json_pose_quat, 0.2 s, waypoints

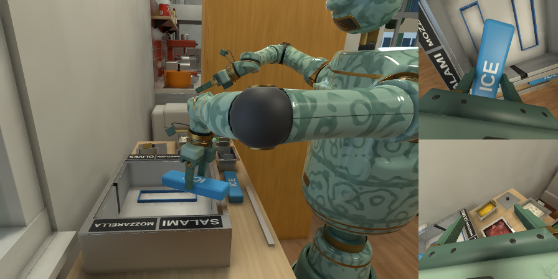R 510 -322 382, 85 -18 -50, -21 -98 1, 110. L 483 92 184, 11 -5 -99, -39 -92 0, 55. Base. Camera 388 729 541, 9 -94 -34, -99 -10 2
{"right": {"position": [0.510, -0.322, 0.382], "rotation": [0.057, 0.861, -0.087, 0.497], "gripper": 0.110}, "left": {"position": [0.483, 0.092, 0.184], "rotation": [0.015, 0.978, -0.200, 0.061], "gripper": 0.055}, "base": [0.000, 0.000, 0.000]}

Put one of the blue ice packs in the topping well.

{"left": {"position": [0.508, 0.093, 0.185], "rotation": [0.010, 0.990, -0.123, 0.067], "gripper": 0.045}}
